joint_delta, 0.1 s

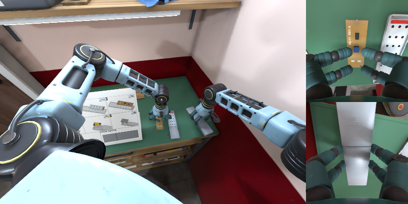R joints 84 2 -109 54 96 -71 -90, 545 -10 62, 0 0 -100, -79 61 0, 42, tips 18 -29 131, 19 29 131, -19 29 131, -19 -29 131. L joints 95 41 -127 102 -94 56 7, 445 193 30, 0 0 -100, 59 -81 0, 13, tips 19 14 108, 19 -15 108, -19 -15 108, -19 15 108. Torso joints 732. Base. Head 31 50. Camera 120 42 627, 54 33 -77, 52 -85 0

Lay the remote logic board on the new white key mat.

R500500500500500499500485t500527492i499457478m500455475r499544475 L496499498499496496492492t500497498i500504498m500504498r500496498 B500500500
